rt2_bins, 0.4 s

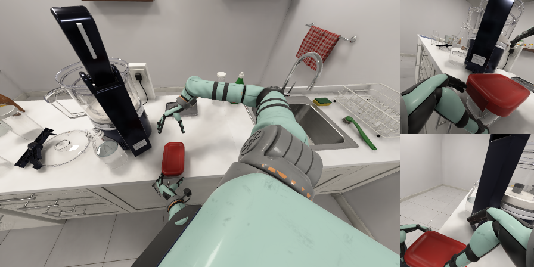R 388 -283 175, -37 44 -82, 76 65 0, 81, tips 13 -10 103, 17 88 105, 3 89 106. L 297 -176 27, 45 -78 -44, -87 -50 0, 81, tips 12 7 104, 18 -86 105, 3 -86 106. Camera 53 -64 601, 41 -51 -76, -77 -64 2

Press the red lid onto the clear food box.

0 131 124 135 128 128 128 0 128 128 128 128 128 128 128 128 128 111 147 139 128 128 128 0 128 128 128 128 128 128 128 128 128
